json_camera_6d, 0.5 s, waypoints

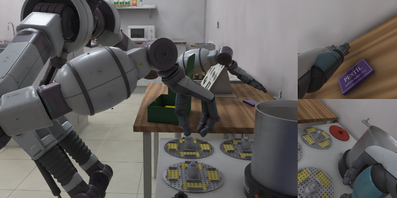R 132 87 858, 1 97 25, 97 -7 24, 21, tips 21 37 153, 30 78 154, 6 79 154. L 526 -20 1662, 0 95 31, -99 3 -10, 35, tips 72 -128 92, 38 -177 120, 6 -190 126. Base. Camera 492, -1 -97 -25
{"right": {"position": [0.132, 0.087, 0.858], "rotation": [-0.249, -0.237, 0.939, 0.969, -0.073, 0.238], "gripper": 0.021, "thumb": [0.021, 0.037, 0.153], "index": [0.030, 0.078, 0.154], "middle": [0.006, 0.079, 0.154]}, "left": {"position": [0.526, -0.020, 1.662], "rotation": [0.101, 0.309, -0.946, -0.995, 0.030, -0.097], "gripper": 0.035, "thumb": [0.072, -0.128, 0.092], "index": [0.038, -0.177, 0.120], "middle": [0.006, -0.190, 0.126]}, "base": [0.000, 0.000, 0.000]}

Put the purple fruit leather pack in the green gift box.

{"right": {"position": [0.131, 0.087, 0.858], "rotation": [-0.249, -0.239, 0.939, 0.968, -0.075, 0.238], "gripper": 0.021, "thumb": [0.021, 0.038, 0.153], "index": [0.030, 0.078, 0.154], "middle": [0.006, 0.078, 0.154]}, "left": {"position": [0.574, -0.032, 1.648], "rotation": [0.199, 0.246, -0.948, -0.980, 0.052, -0.192], "gripper": 0.035, "thumb": [0.072, -0.128, 0.092], "index": [0.038, -0.177, 0.120], "middle": [0.006, -0.189, 0.126]}, "base": [0.000, 0.000, 0.000]}
